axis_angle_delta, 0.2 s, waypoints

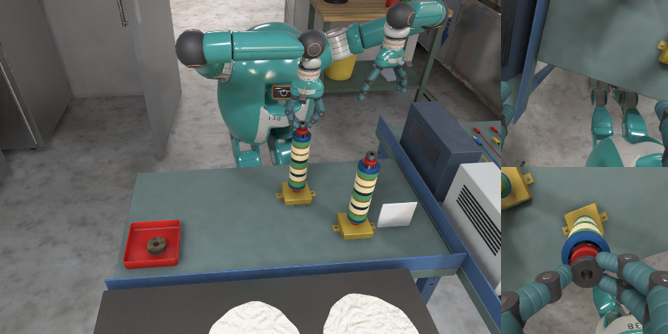R 414 -70 296, 0 0 -100, -53 -85 0, 19, tips 0 -18 145, 12 18 146, -12 18 146. L 380 216 323, 1 0 -100, 2 -100 0, 126, tips 0 75 145, 12 -74 146, -12 -74 146. Base. Camera 1254 -534 913, -73 26 -64, 34 94 -1

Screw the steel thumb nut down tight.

right position: 0.1 -0.2 0.0; rotation: 0.00 -0.01 -1.00 54.5; gripper: 0.5; thumb: 0.0 2.3 -1.2; index: 0.0 -2.0 -0.8; middle: 0.0 -2.1 -0.8
left position: 0.0 0.0 -0.1; rotation: 0.61 0.79 -0.02 0.1; thumb: 0.0 -0.1 0.0; index: 0.0 0.0 0.0; middle: 0.0 0.0 0.0
base: 0.0 0.0 0.0
